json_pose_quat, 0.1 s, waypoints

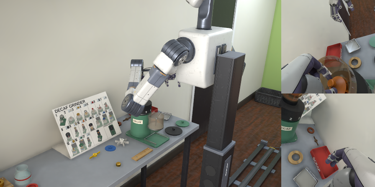R 426 -357 276, 0 0 -100, 82 57 0, 69, tips 15 4 127, 24 88 125, 6 89 125, -10 40 66, -21 39 60. L 452 -27 313, 0 -1 -100, -50 87 -1, 11, tips 16 -28 125, 16 -62 126, 7 -45 63, -10 -43 56, -22 -41 51. Base. Camera -642 1353 961, 58 -73 -36, -77 -63 3
{"right": {"position": [0.426, -0.357, 0.276], "rotation": [0.000, 0.462, 0.887, 0.000], "gripper": 0.069, "thumb": [0.015, 0.004, 0.127], "index": [0.024, 0.088, 0.125], "middle": [0.006, 0.089, 0.125], "ring": [-0.010, 0.040, 0.066], "little": [-0.021, 0.039, 0.060]}, "left": {"position": [0.452, -0.027, 0.313], "rotation": [0.002, 0.256, -0.967, 0.003], "gripper": 0.011, "thumb": [0.016, -0.028, 0.125], "index": [0.016, -0.062, 0.126], "middle": [0.007, -0.045, 0.063], "ring": [-0.010, -0.043, 0.056], "little": [-0.022, -0.041, 0.051]}, "base": [0.000, 0.000, 0.000]}

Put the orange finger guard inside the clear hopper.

{"right": {"position": [0.408, -0.334, 0.256], "rotation": [0.001, 0.459, 0.888, -0.002], "gripper": 0.060, "thumb": [0.015, 0.005, 0.124], "index": [0.024, 0.076, 0.126], "middle": [0.006, 0.077, 0.125], "ring": [-0.010, 0.041, 0.067]}, "left": {"position": [0.452, -0.027, 0.317], "rotation": [0.001, 0.257, -0.966, -0.001], "gripper": 0.019, "thumb": [0.016, -0.025, 0.124], "index": [0.015, -0.069, 0.125], "middle": [0.007, -0.044, 0.068], "ring": [-0.010, -0.040, 0.061], "little": [-0.021, -0.039, 0.055]}}
